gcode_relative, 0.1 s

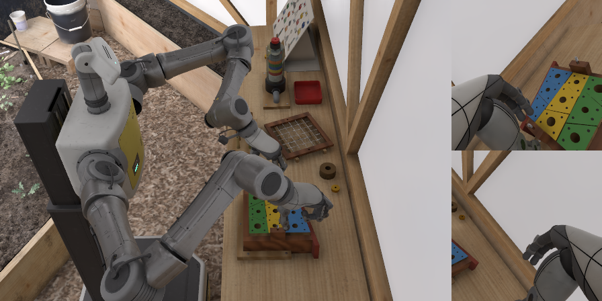R 613 -384 342, 0 1 -100, 94 35 0, 66, tips 12 10 134, 25 92 135, 7 92 135, -11 43 71. L 540 -51 161, 1 0 -100, -91 41 -1, 39, tips 14 -22 134, 26 -77 135, 7 -77 135, -11 -43 71. Base. Camera 517 -1118 1268, -7 73 -69, 100 3 -7

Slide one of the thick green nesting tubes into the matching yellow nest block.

T1 G91 G1 X-0.3 Y0.3 Z0.3 A0.0 B0.0 C0.0 S65.8
T2 G91 G1 X-6.8 Y26.4 Z0.9 A0.1 B0.3 C-7.6 S33.7
